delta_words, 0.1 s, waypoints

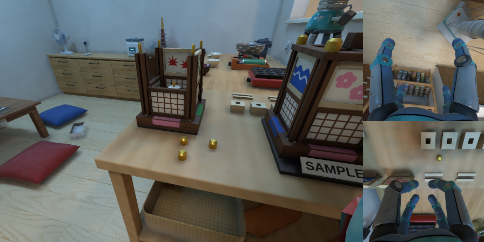R 385 88 508, 0 100 0, -51 0 86, 30, tips 0 -22 124, 22 0 123, 0 22 123, -21 0 123. L -479 -103 -158, 0 100 0, 76 0 65, 126, tips 0 73 123, 73 0 123, 0 -73 123, -73 0 123. Base. Head -41 30. Camera 230, 0 50 87, 100 0 0

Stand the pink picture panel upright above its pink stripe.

R right 81 down 30 away 6 tipleft 1 open 1i500500500m500500500r500500500 L right 0 E503500
